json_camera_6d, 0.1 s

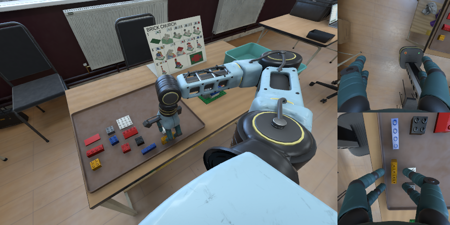R -2 79 559, 0 64 77, -52 -66 55, 36, tips 19 -26 131, 19 26 131, -19 26 131, -19 -26 131. L -483 205 144, 0 64 77, 72 -53 45, 112, tips 19 66 131, 19 -66 131, -19 -66 131, -19 66 131. Head -44 50. Camera 557, 0 -64 -77
{"right": {"position": [-0.002, 0.079, 0.559], "rotation": [-0.855, 0.398, -0.332, -0.518, -0.656, 0.549], "gripper": 0.036, "thumb": [0.019, -0.026, 0.131], "index": [0.019, 0.026, 0.131], "middle": [-0.019, 0.026, 0.131], "ring": [-0.019, -0.026, 0.131]}, "left": {"position": [-0.483, 0.205, 0.144], "rotation": [-0.696, -0.550, 0.462, 0.718, -0.533, 0.448], "gripper": 0.112, "thumb": [0.019, 0.066, 0.131], "index": [0.019, -0.066, 0.131], "middle": [-0.019, -0.066, 0.131], "ring": [-0.019, 0.066, 0.131]}, "head": [-0.769, 0.873]}

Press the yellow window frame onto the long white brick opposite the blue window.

{"right": {"position": [-0.003, 0.080, 0.559], "rotation": [-0.855, 0.397, -0.333, -0.518, -0.655, 0.550], "gripper": 0.036, "thumb": [0.019, -0.026, 0.131], "index": [0.019, 0.026, 0.131], "middle": [-0.019, 0.026, 0.131], "ring": [-0.019, -0.026, 0.131]}, "left": {"position": [-0.483, 0.205, 0.144], "rotation": [-0.696, -0.550, 0.462, 0.718, -0.534, 0.447], "gripper": 0.112, "thumb": [0.019, 0.066, 0.131], "index": [0.019, -0.066, 0.131], "middle": [-0.019, -0.066, 0.131], "ring": [-0.019, 0.066, 0.131]}, "head": [-0.768, 0.873]}
